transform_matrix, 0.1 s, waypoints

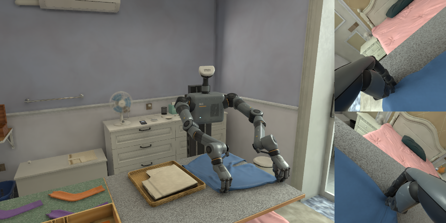R 804 -182 851, 1 0 -100, 99 10 1, 0, tips 15 38 123, 24 50 125, 6 53 125, -13 48 121. L 791 157 851, 0 -1 -100, -98 -18 0, 0, tips 14 -41 123, 24 -49 124, 6 -51 126, -13 -48 121. Base. Camera 1814 -698 1541, -95 20 -22, 21 98 -3
right matrix: -0.104 0.995 0.005 0.804 0.995 0.104 0.000 -0.182 -0.001 0.005 -1.000 0.851; gripper: 0.000; thumb: 0.015 0.038 0.123; index: 0.024 0.050 0.125; middle: 0.006 0.053 0.125; ring: -0.013 0.048 0.121
left matrix: 0.183 -0.983 0.000 0.791 -0.983 -0.183 -0.007 0.157 0.007 0.002 -1.000 0.851; gripper: 0.000; thumb: 0.014 -0.041 0.123; index: 0.024 -0.049 0.124; middle: 0.006 -0.051 0.126; ring: -0.013 -0.048 0.121
base: 0.000 0.000 0.000

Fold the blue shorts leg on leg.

right matrix: -0.090 0.996 0.001 0.802 0.996 0.090 -0.004 -0.183 -0.005 0.001 -1.000 0.865; thumb: 0.021 0.071 0.106; index: 0.022 0.030 0.115; middle: 0.006 0.041 0.119; ring: -0.012 0.047 0.121
left matrix: 0.185 -0.983 0.002 0.786 -0.983 -0.185 -0.003 0.156 0.003 -0.002 -1.000 0.877; thumb: 0.022 -0.074 0.105; index: 0.022 -0.029 0.114; middle: 0.006 -0.037 0.118
base: 0.000 0.000 -0.001
